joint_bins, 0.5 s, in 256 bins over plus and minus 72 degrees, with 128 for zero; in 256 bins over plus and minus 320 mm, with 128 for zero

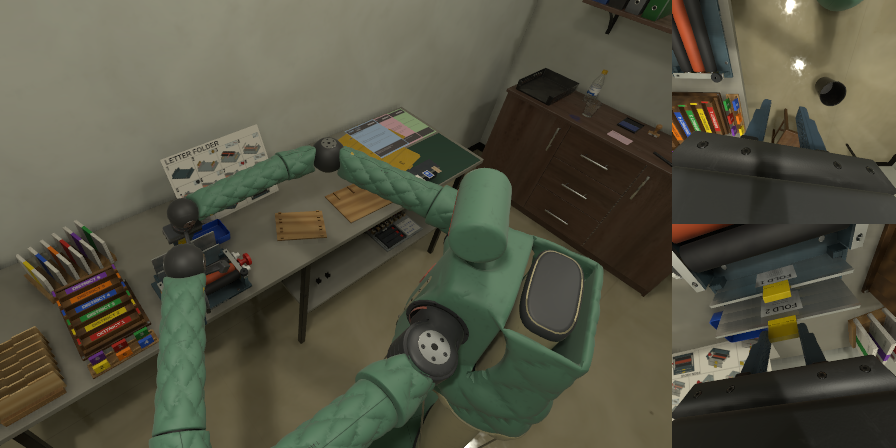R joints 94 4 -97 72 -107 84 -91, 926 174 966, 35 -13 -93, 35 94 0, 39. L joints 103 73 -88 122 -79 101 -73, 611 407 1104, -1 0 -100, -85 53 1, 36. Torso joints 632. Base. Camera 107 756 2052, 29 -63 -72, -86 -50 9

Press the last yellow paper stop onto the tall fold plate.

127 127 128 125 129 128 125 67 128 128 128 128 128 128 128 84 128 128 128 128
